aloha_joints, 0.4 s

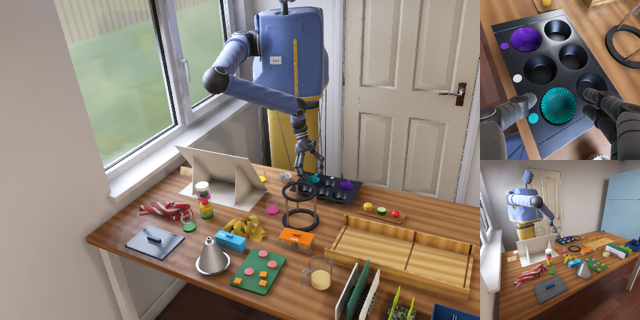R joints 90 6 -122 123 -56 -47 -112, 556 146 70, 43 26 -86, 64 -76 9, 78, tips 0 -51 176, 15 48 178, -15 50 179. Torso joints 847. Base. Camera 2336 229 1132, -85 -21 -47, -19 98 -10
[1.573, 0.098, -2.137, 2.141, -0.972, -0.814, -1.955, 0.51, 0.000, -0.051, 0.176, 0.015, 0.048, 0.178, -0.015, 0.050, 0.179, 0.847, 0.000, 0.000, 0.000]

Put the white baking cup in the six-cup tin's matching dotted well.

[1.639, 0.078, -2.123, 2.239, -1.169, -0.795, -1.588, 0.59, 0.000, -0.056, 0.176, 0.015, 0.055, 0.178, -0.015, 0.055, 0.178, 0.847, 0.000, 0.000, 0.000]
